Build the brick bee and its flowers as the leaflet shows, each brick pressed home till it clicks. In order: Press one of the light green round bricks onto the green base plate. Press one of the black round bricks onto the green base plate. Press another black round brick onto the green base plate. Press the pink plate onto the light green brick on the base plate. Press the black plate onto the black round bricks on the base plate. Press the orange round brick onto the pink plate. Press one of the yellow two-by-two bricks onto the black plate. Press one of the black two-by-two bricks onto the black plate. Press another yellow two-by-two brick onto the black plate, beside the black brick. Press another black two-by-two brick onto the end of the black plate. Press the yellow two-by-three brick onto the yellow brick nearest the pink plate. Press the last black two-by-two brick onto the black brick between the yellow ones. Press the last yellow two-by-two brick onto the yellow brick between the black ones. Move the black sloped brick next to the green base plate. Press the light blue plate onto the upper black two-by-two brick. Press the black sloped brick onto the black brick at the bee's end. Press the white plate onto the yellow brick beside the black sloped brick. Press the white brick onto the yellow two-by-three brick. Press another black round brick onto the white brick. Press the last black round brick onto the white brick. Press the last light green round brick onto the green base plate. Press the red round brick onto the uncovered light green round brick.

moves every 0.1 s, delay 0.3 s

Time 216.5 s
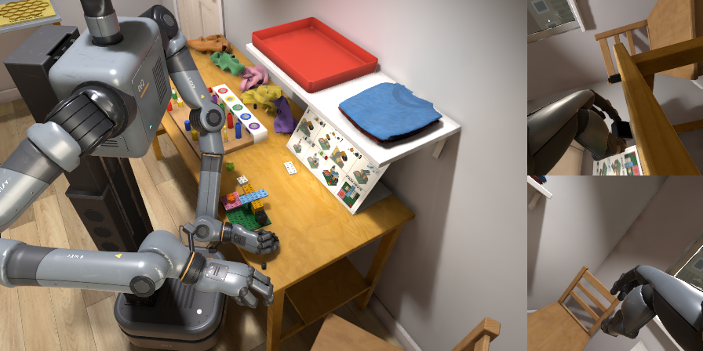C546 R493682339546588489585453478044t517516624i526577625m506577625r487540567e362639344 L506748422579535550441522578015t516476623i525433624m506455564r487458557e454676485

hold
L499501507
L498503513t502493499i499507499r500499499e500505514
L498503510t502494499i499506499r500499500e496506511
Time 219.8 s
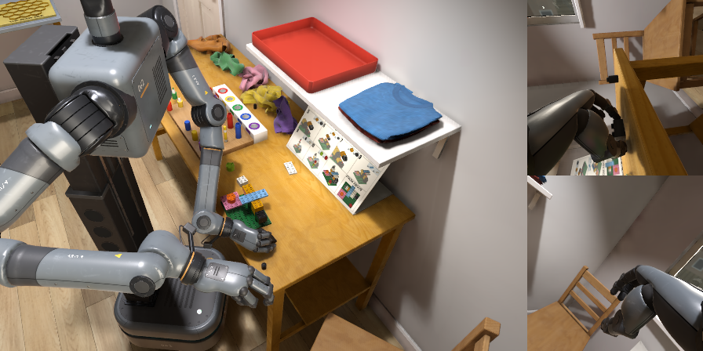C546 R493682339546588489585453478044t517516624i526577625m506577625r487540567e362639344 L503752424572552545438519576023t515481623i526427625m506456569r487459562e454678494

Lt503504500
Lm500500501
Lt504503501
Lt504502501
hold
L500499501
L500494501t504502500
L500488500
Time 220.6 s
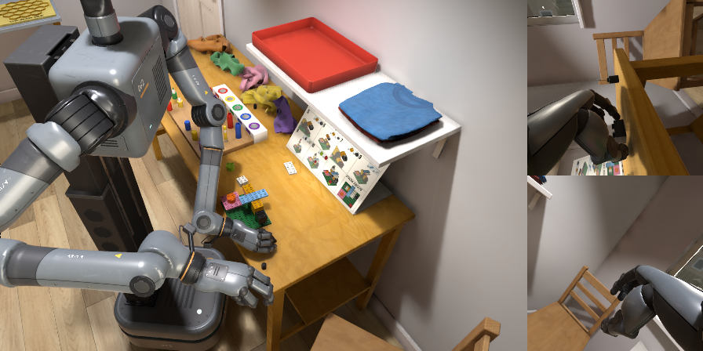C546 R493682339546588489585453478044t517516624i526577625m506577625r487540567e362639344 L503752424572552546438519576028t516485624i526424625m506456575r487460566e454678494

L500482500t500499500
L501484501t498497500
L501492501
Lt498498500
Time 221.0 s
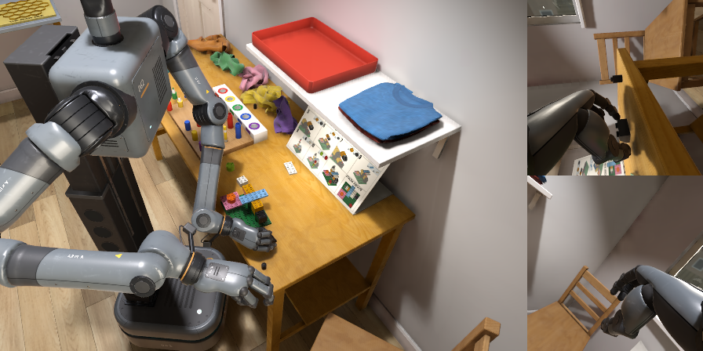C546 R493682339546588489585453478044t517516624i526577625m506577625r487540567e362639344 L502748424572553545438519576030t519487624i526424625m506456575r487460566e456677497

hold
hold
hold
L500494500498500505500
L500489501495501510500
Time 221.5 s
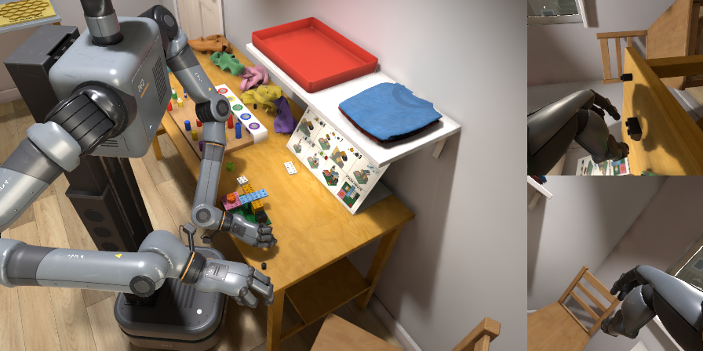C546 R493682339546588489585453478044t517516624i526577625m506577625r487540567e362639344 L503745424572552545438519576027t517484624i526424625m506456575r487460566e457677498

L502487502493502513500
L502488502491502515500
L502489501491501516500
L502490501491501516500
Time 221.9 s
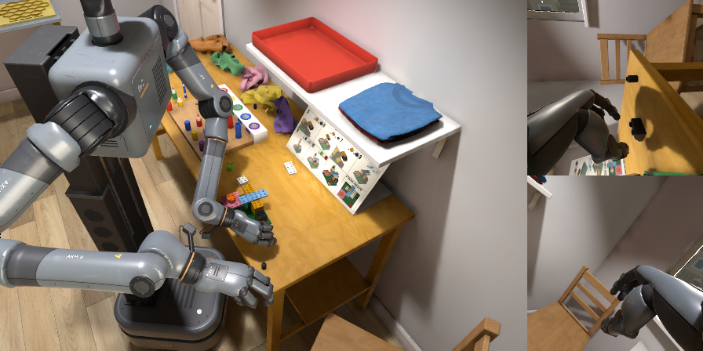C546 R493682339546588489585453478044t517516624i526577625m506577625r487540567e362639344 L502742424567562542437517576027t517484624i526424625m506456575r487460566e459676502

L502490502491502516500
L502490502490502517500
L503490502490502517500
L502491501491502516500
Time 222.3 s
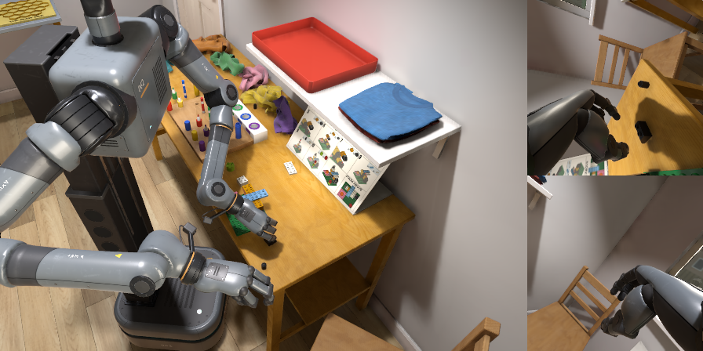C546 R493682339546588489585453478044t517516624i526577625m506577625r487540567e362639344 L503738424548583529435511575027t517484624i526424625m506456575r487460566e463673515

L502491501491502517500e508489517
L502492502491502517500e509488516
L503491502491502516500e508488515
L503491502492501515500e507488513
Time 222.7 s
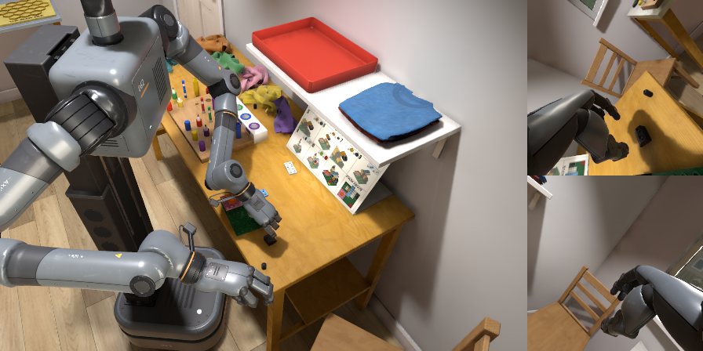C546 R493682340546588489585453478044t517516624i526577625m506577625r487540567e362639344 L503734424526595515435506576027t517484624i526424625m506456575r487460566e466669524

L502492501493501513500
L501494501495501509500
L501497500497501505500
hold
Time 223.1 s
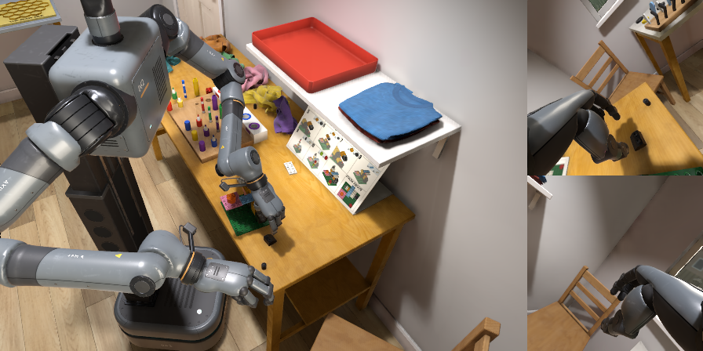C546 R493682340546588489585453478044t517516624i526577625m506577625r487540567e362638344 L503731425506600504436501577027t517484624i526424625m506456575r487460566e468665528

L500500500
hold
Li500499500
Lt500503500i500495500m500500504
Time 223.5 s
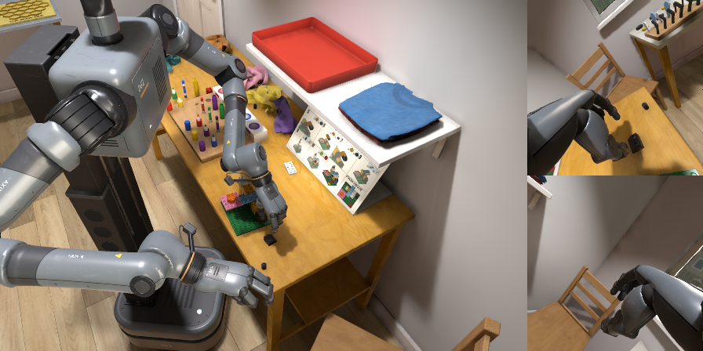C546 R493682339546588489585453478044t517516624i526577625m506577625r487540567e362638344 L503729425500600500437500578027t517484624i526424625m506456575r487460566e470663530

Lt500512501i501485501m500498520
Lt500521500i502480500m500477541
Lt500524499i502476498m500445544
Lt500518497m500446528
Li501491498m500460508
Lm500482499
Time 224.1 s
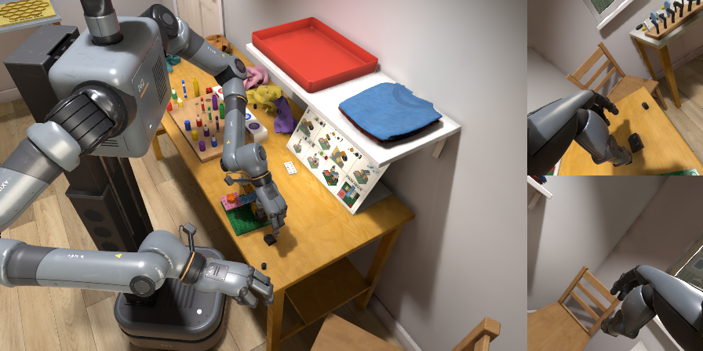C546 R493682339546588489585453478044t517516624i526577625m506577625r487540567e362638344 L503730425500600500437500578068t517503624i528403626m506435617r487460566e470663530

hold
L500501500t500495502i500502501m500503500
L500507500t500489501i499508501m500511500
L499514500500502500500t500484501i499511501m500512500
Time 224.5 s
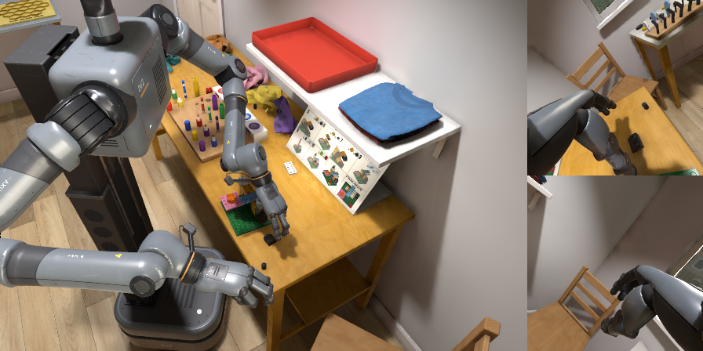C546 R493682340546588489585453478044t517516624i526577625m506577625r487540567e362638344 L503730425500600500437500578096t517512622i529394624m506395625r487460566e470663530

L499523500500504499500t500487500i499512500m500512500
L500528500500505499500t500488500i499511500m500512500
L500524500500504500500t500487500i499512500m500512500
L499518500499503500500t500494500i499512500m500512500
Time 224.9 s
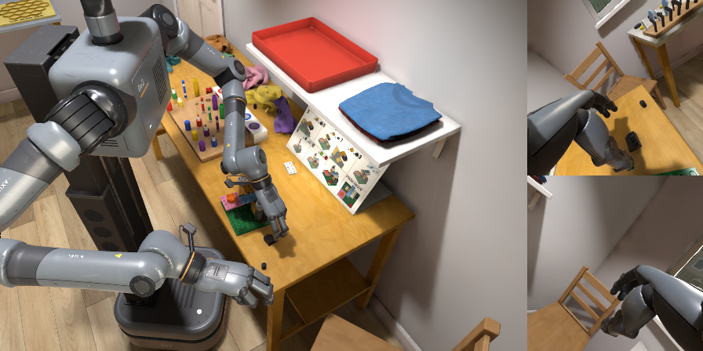C546 R493682340546588489585453478044t517516624i526577625m506577625r487540567e362638344 L503735424500600500439500580074t517497623i528406625m506407625r487460566e468665529

L500510501t500496500i499510500m500505500
Lt500497500i500505500m500505500
L500500500i500503500
Lt500501500i500501500m500501500
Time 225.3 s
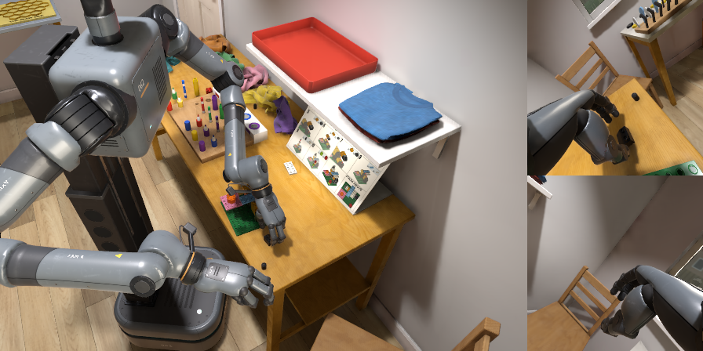C546 R493682339546588489585453478044t517516624i526577625m506577625r487540567e362638344 L503743425500600499443501582051t517487624i527419625m506420625r487460566e467667527

Lt500497500i500503500m500502500r500500499
Lt500498500i500501500m500501500r500500501
Lt500496500i500502500m500502500r500499500
Lt500499500i500499500m500499500r500500501
Lm500499500
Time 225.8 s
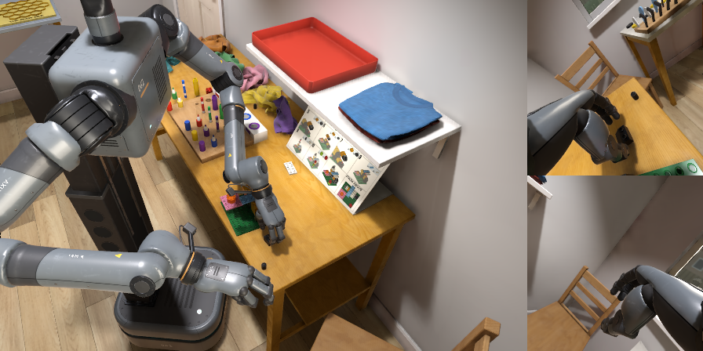C546 R493682339546588489585453478044t517516624i526577625m506577625r487540567e362638344 L503744425501600499443501582046t517486624i526423625m506423625r487460566e467667527

Lt500501500
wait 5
L501507500
L501514501501499499500
L501516501
L500514500
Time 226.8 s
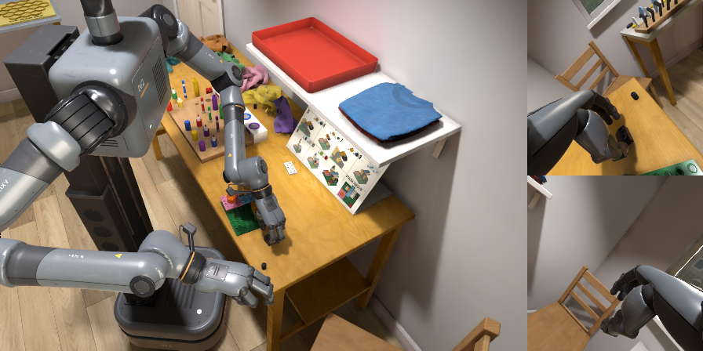C546 R493682340546588489585453478044t517516624i526577625m506577625r487540567e362638344 L503744425501600499443501582044t517483624i526423625m506423625r487460567e466667527

L500509500
L500504500
hold
hold
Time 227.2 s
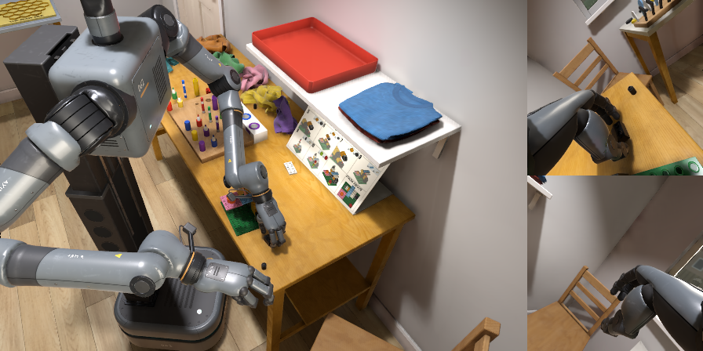C546 R493682339546588489585453478044t517516624i526577625m506577625r487540567e362638344 L503750425501600500442501582044t517483624i526423625m506423625r487460567e464670525

hold
L500501501t500494500i499506500m500506500
L500502501t500489500i499511500m500511500
Lt500495500i500502500m500502500r500500499
L499499500t501486497i500506498m500506498r500500498
Lt500495499i500504499m500503499r500500499
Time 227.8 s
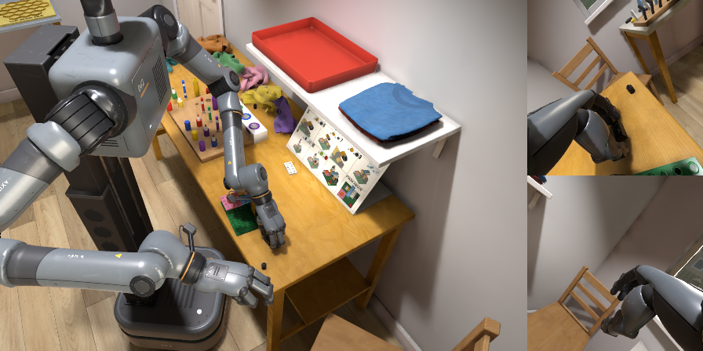C546 R493682339546588489585453478044t517516624i526577625m506577625r487540567e362638344 L503751425502600500442501582042t517483624i526424625m506424625r487460567e464670524

Lt501486496i499511498m500510497r500500498
Lt502476493i499515497m500514496r500500497
L499498500500501500500t503472490i499515496m500514495e504497501
L497489495500503500500t503471490i499515496m500514495r500500497e509493501
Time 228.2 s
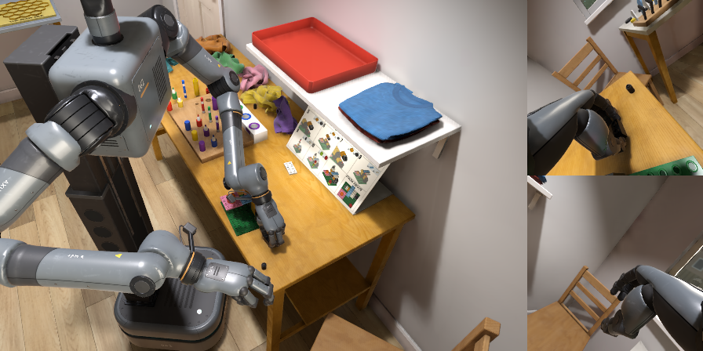C546 R493682340546588489585453478044t517516624i526577625m506577625r487540567e362638344 L503751425502600500442501582028t517474623i526430624m506430624r487460566e464670525

L495479489500505500500t504472491r500500497e513490500
L491470480500509500500t503474491m500513495e519485496
R500500500 L488464473500512500500t503476492i499513496m500512496r500500497
L487462469500514501500t503478494i499512497m500511497
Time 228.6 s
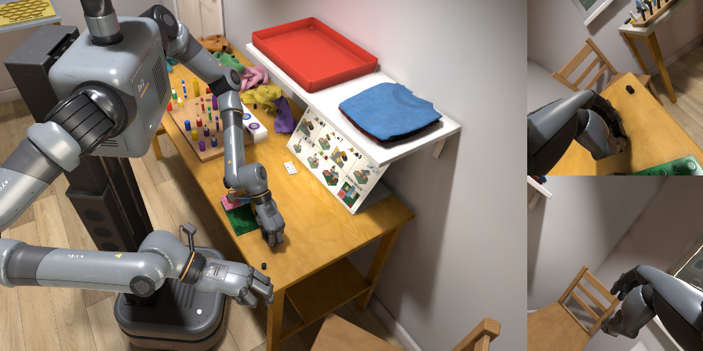C546 R493682340546588489585453478044t517516624i526577625m506577625r487540567e362639344 L502748423502600500445501583026t516474623i525432625m506432624r487460562e467668525

L487462466500516501500t503480494i499511497m500510497r500499498
L488461465500517501500t503481495m500509497r500499498
L490462465500517501500t502483496i499510498
L494461464500517500500t502484496i499509498m500508497r500499499
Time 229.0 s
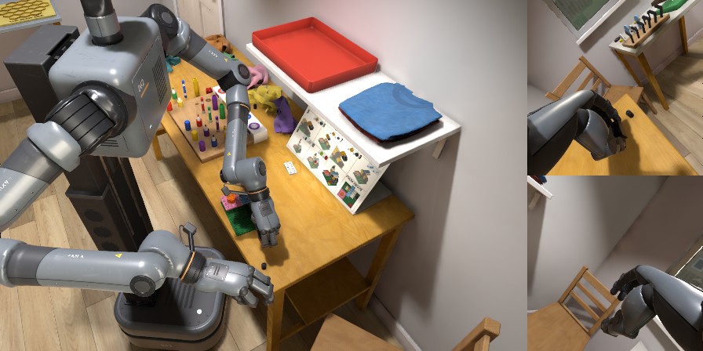C546 R493682340546588489585453478044t517516624i526577625m506577625r487540567e362639344 L498733412501600499461501592026t516474623i525432625m506432625r487460559e478659519

L499462465500517500500e525459466
L506467470501516501500t502484496m500507498r500498499e520459467
L513474476501515501500t502485496i499508498e513465471
L517482481500513501500t502484496e508473474
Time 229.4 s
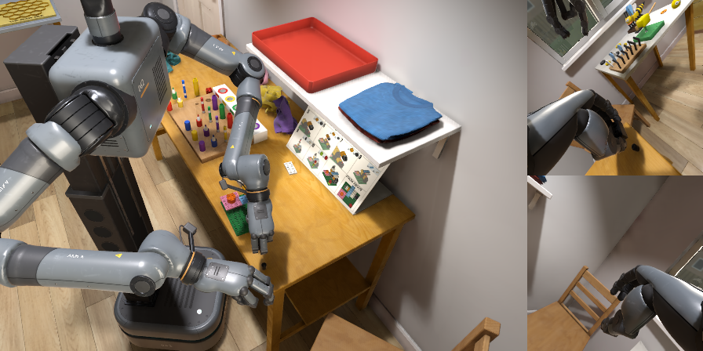C546 R493682340546588489585453478044t517516624i526577625m506577625r487540567e362639344 L494716396501600499486501599026t517475623i525432625m506432624r487458557e489644506

L521488485500513501500
L521497489500513500500
L520504493500513500500
L520513499500513501500
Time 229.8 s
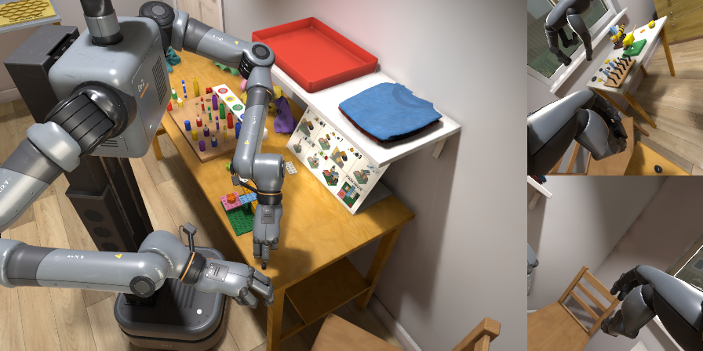C546 R493682339546588489585453478044t517516624i526577625m506577625r487540567e362639344 L500706386500600500507500600026t517475623i525432625m506432625r486457556e493632494

L520518505499513501500
L516520512499513500500
L511521519500513500500
L504520529500515500500
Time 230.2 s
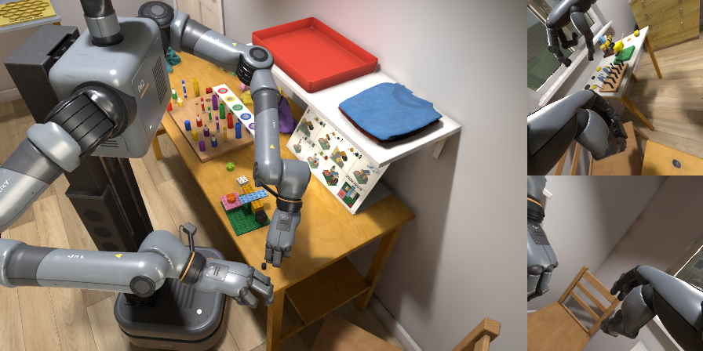C546 R493682339546588489585453478044t517516624i526577625m506577625r487540567e362639344 L509709384500600500526500596026t517475623i525432625m506432625r486457556e490636486

L498519537500517499500
L493519542500518499500e502508525
L490517544500519500500e502505526
L487516547500519501500e502505529
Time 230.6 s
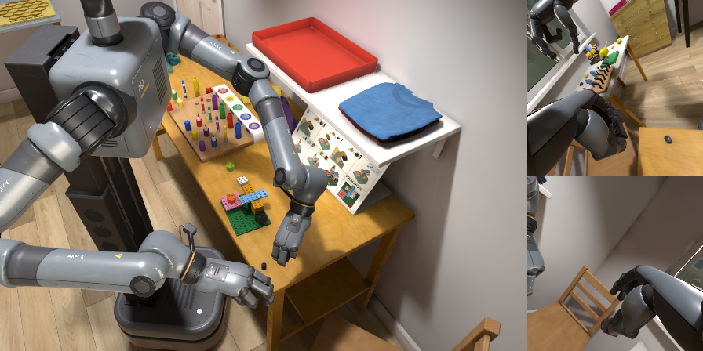C546 R493682339546588489585453478044t517516624i526577625m506577625r487540567e362639344 L513718394499600500546500589026t517475623i525432625m506432625r486457556e488641489

L485515547500519501500
L483514548501519500500
L483513548501518500500
L483513546501517500500
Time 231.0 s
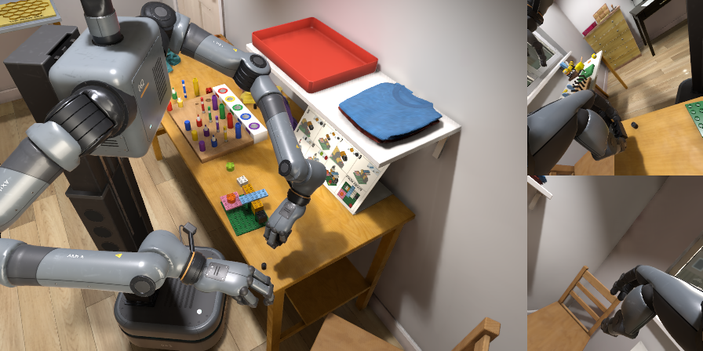C546 R493682340546588489585453478044t517516624i526577625m506577625r487540567e362639344 L508725413500600499569501572026t517475623i525432625m506432625r486457556e489644502

L484513542500516501500e498499524
L487511533500513501500
L490509524501510500500
L494505513
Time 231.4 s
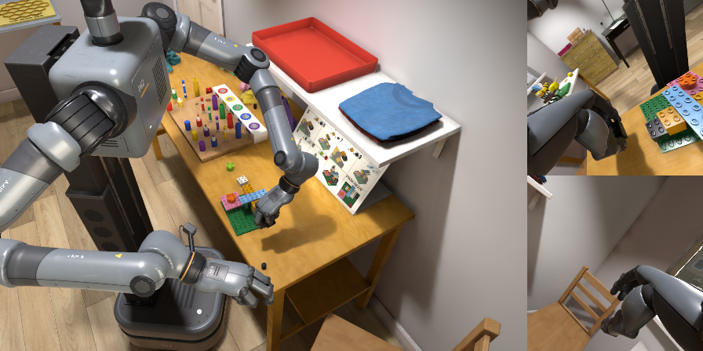C546 R493682340546588489585453478044t517516624i526577625m506577625r487540567e362639344 L502730431500600500584500554026t517475623i525432625m506432625r486457556e488645512

L498502505
hold
hold
hold
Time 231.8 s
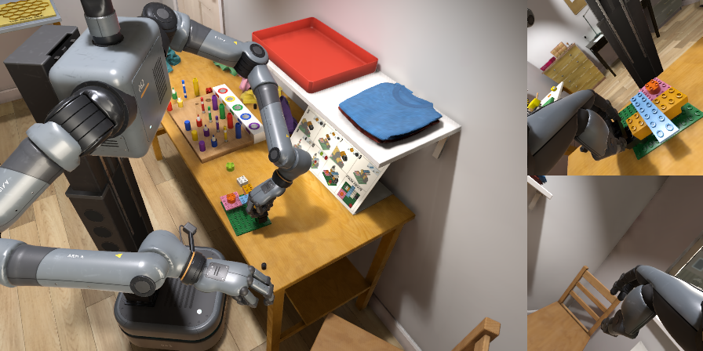C546 R493682340546588489585453478044t517516624i526577625m506577625r487540567e362639344 L497734442500600500591500541026t517475623i525432625m506432625r486457556e487645518

L500502503500500501500
L499505506499499501500
L499508505
L499509503
L499506501
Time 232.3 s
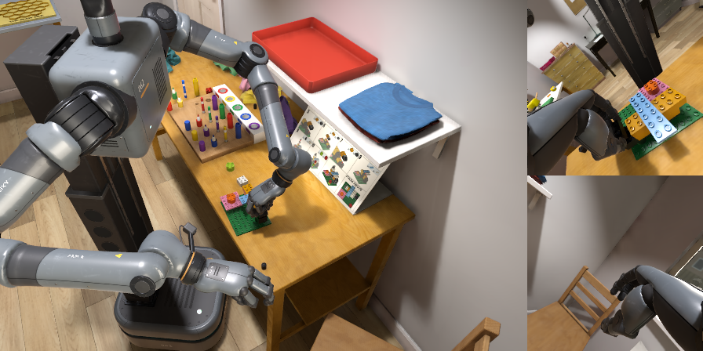C546 R493682339546588489585453478044t517516624i526577625m506577625r487540567e362639344 L497735442500600500591500541026t517475623i525432625m506432625r486457556e487645518

hold
L500501500
L500501500
hold
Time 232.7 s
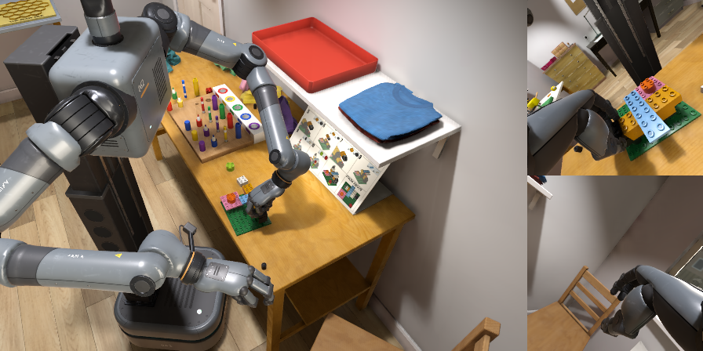C546 R493682340546588489585453478044t517516624i526577625m506577625r487540567e362639344 L497738444499600499591501542026t517475623i525432625m506432625r486457556e486647519

Lt502483496i499509498m500508497
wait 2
L500502500500501500500
L500504500
L500510500500501500500
L500515500
L500513500
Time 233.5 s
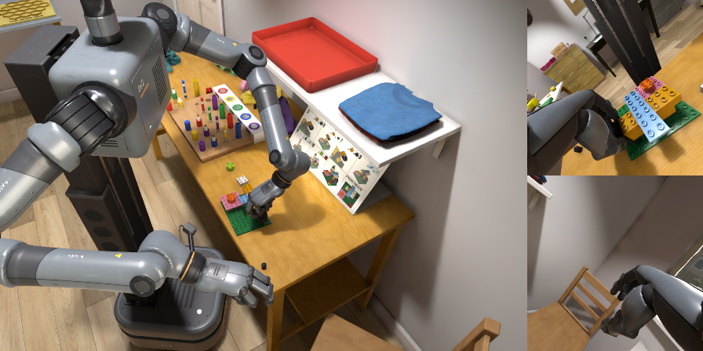C546 R493681340546588489585453478044t517516624i526577625m506577625r487540567e362639344 L497738444499600499591501541026t517475623i525432625m506432624r486457556e486647518

L500508500t501482495i499510497
L500500500
L500495500t501481495
L500494500t502479494i499510497m500508498
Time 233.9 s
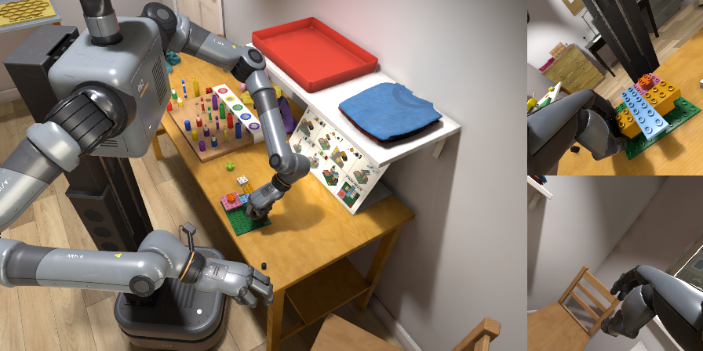C546 R493681340546588489585453478044t517516624i526577625m506577625r487540567e362639344 L497741443500600499591501541026t517475623i525433625m506433624r486457556e485649517

hold
L500498501
hold
hold
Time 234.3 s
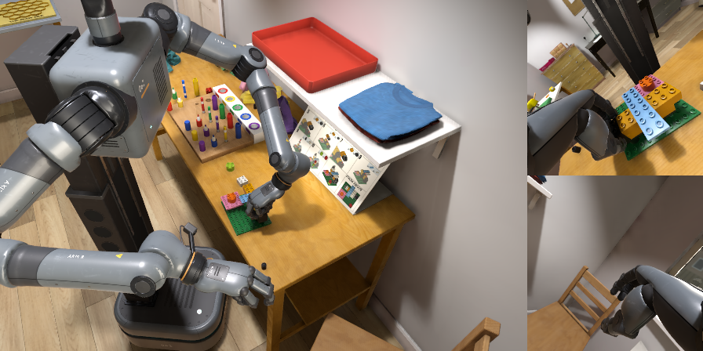C546 R493682339546588489585453478044t517516624i526577625m506577625r487540567e362639344 L497739443499600499591501541026t516475623i525433625m506432624r486457556e486648518

L500500500
Lt501490498i500505499m500504499
Lt500501500i500501500m500501500
Li500499500m500499500
Lt500501500i500498500m500498500
Lt500501500i500497500m500497500
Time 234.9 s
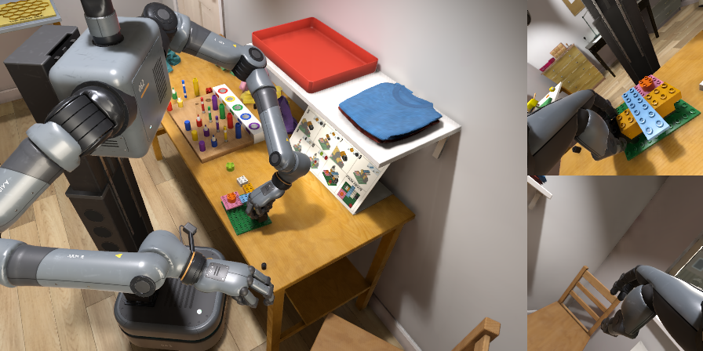C546 R493682340546588489585453478044t517516624i526577625m506577625r487540567e362639344 L497739444499600499591501541026t517475623i525432625m506432624r486457556e486648518

Lt500502500i500497500m500497500
Lt500507500i501493500m500493500r500502504
Lt500506500r500503506
Lt500504500r500502507
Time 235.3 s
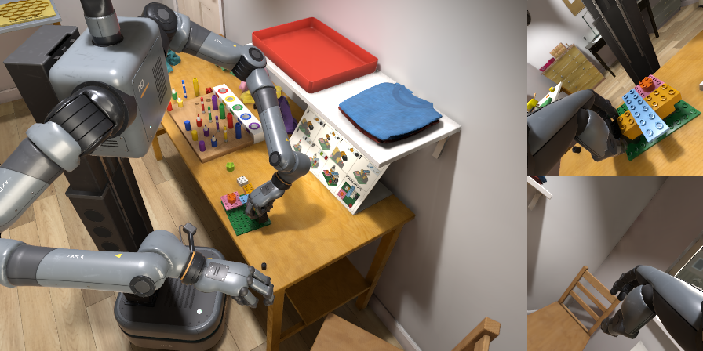C546 R493682340546588489585453478044t517516624i526577625m506577625r487540567e362639344 L497739444499600499591501541032t516478624i526430625m506430625r486457556e486648518

Lr500501506
Lr500500504
Lr500500503
hold
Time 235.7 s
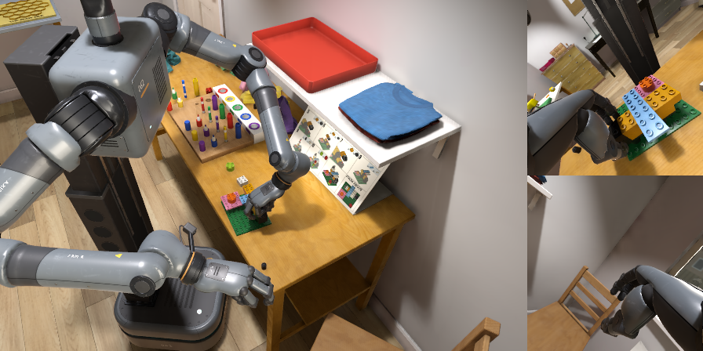C546 R493682340546588489585453478044t517516624i526577625m506577625r487540567e362639344 L497739444499600499591501541044t516483624i526423625m506423625r487460562e486648518

hold
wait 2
L500497500
L500492500
L500487500
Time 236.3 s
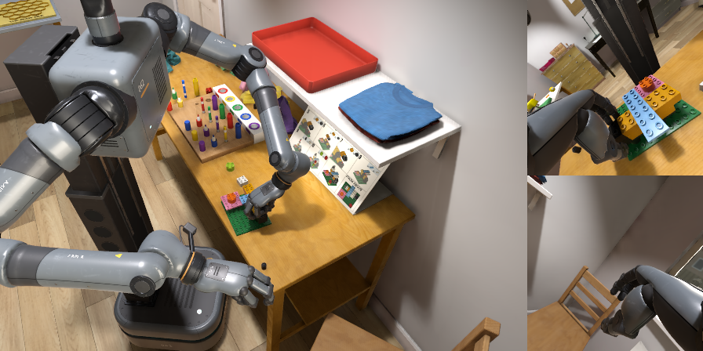C546 R493682340546588489585453478044t517516624i526577625m506577625r487540567e362639344 L497739444499600499591501541044t516484624i526423625m506423625r487460566e486648518

L500483500e505489505
L500485500
hold
L500498500
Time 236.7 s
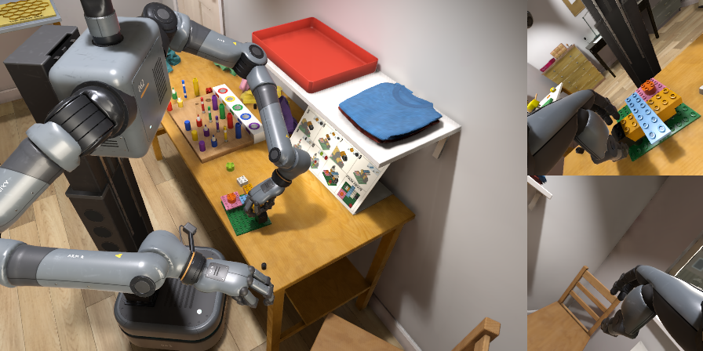C546 R493682340546588489585453478044t517516624i526577625m506577625r487540567e362639344 L497734443499600499591501541044t516484624i526423625m506423625r487460566e487645520

hold
L500500500
Li500499500m500501500
Lt501507501i501492501m500509497
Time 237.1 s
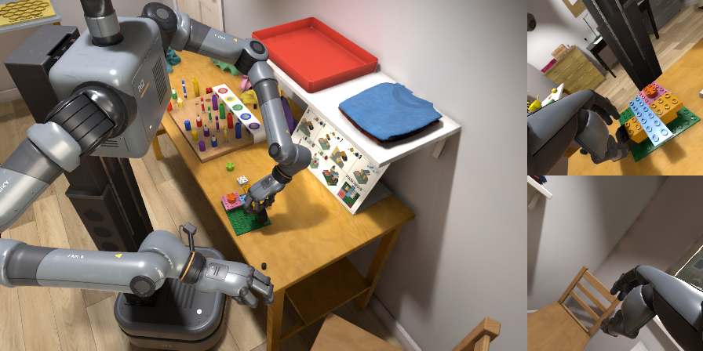C546 R493682340546588489585453478044t517516624i526577625m506577625r487540567e362639344 L497732443499600499591501541044t516484624i526423625m506423625r487460566e487644521

Lt500517501i501484501m500525480
Lt501522500i502477500m500531461
Lt500521498i502480498m500520461
Lt500514497m500509475
Lm500501488
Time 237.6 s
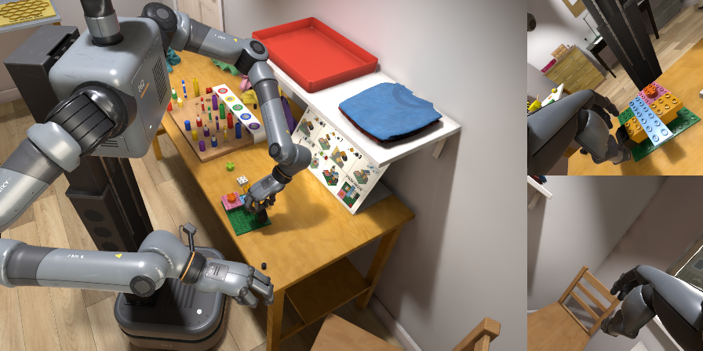C546 R493682340546588489585453478044t517516624i526577625m506577625r487540567e362639344 L497732443499600499591501541055t517499625i528407626m506448604r487460566e487644521

Lm500501494
Lm500500496
R500498500 L500498500
R500492500e500492500 L500492500e500491499
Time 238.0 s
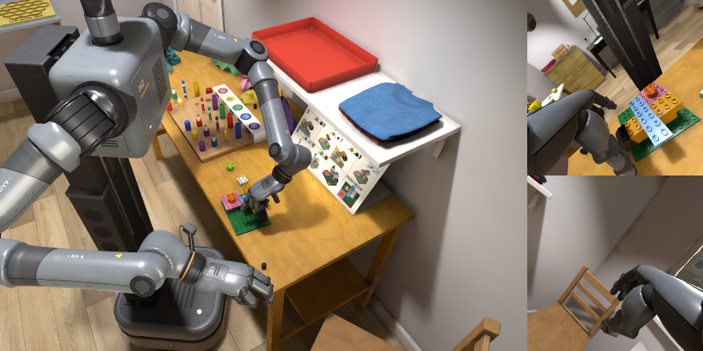C546 R493682340546588489585453478044t517516624i526577625m506577625r487540567e362639344 L497732443499600499591501541070t517512622i529396624m506456578r487460566e487644521

R500484500e500483500 L500483500e500483499
R500477501e500478500 L500477501e500478500
R499473501e500476499 L499474501e500477502
R499475500e500477499 L500475500e501478501
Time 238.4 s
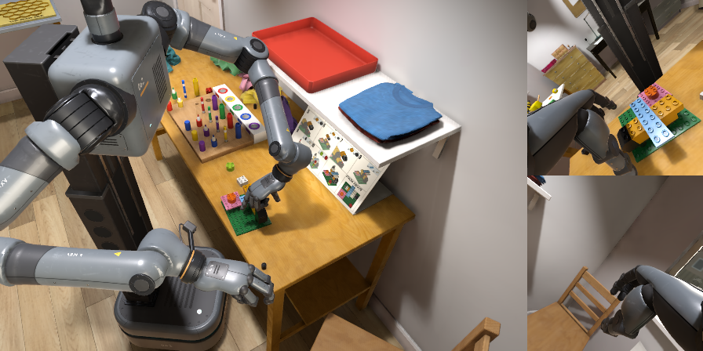C546 R493678339546588489585453478044t517516624i526577625m506577625r487540567e362635344 L497728443499600499591501541071t516513622i529396624m506456575r487460566e487640521

R500479500e500480500 L500479500e500480500
R501480500e500480500 L500480500e500480499
R500481500e500480500 L500482500e500480499
R500486500e500484501 L500487500e499483497
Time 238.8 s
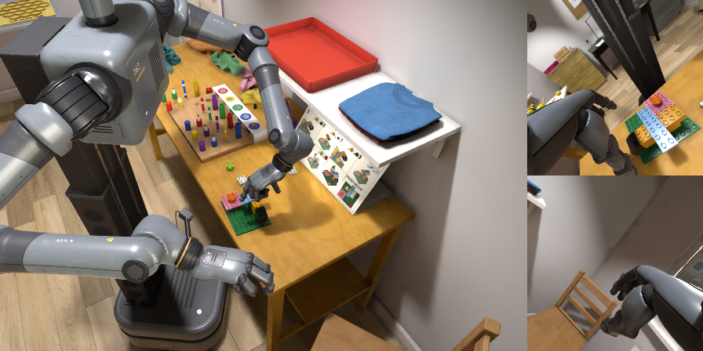C546 R493667340546588489586453478044t517516624i526577625m506577625r487540567e362625344 L497718444499600499591501541071t516513622i529396624m506456575r487460566e488630521

Re500491501
hold
hold
hold
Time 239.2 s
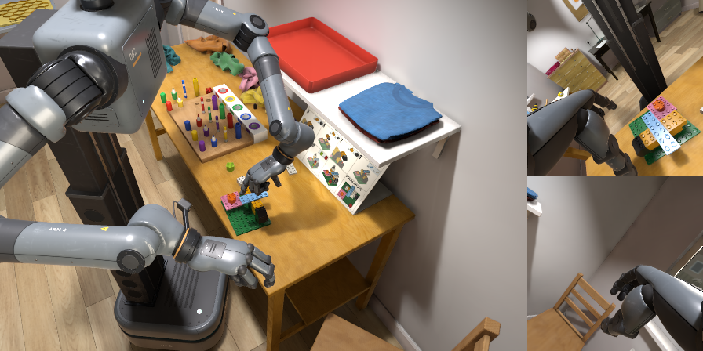C546 R493661340546588489585453478044t517516624i526577625m506577625r487540567e362619344 L497712443499600499591501541071t516513622i529396624m506456575r487460566e487624521

hold
L499488502500496500500t501497501i500503501
L497477504499491500500t500491502i499509501
L495473509498487499500t500489502i499512501
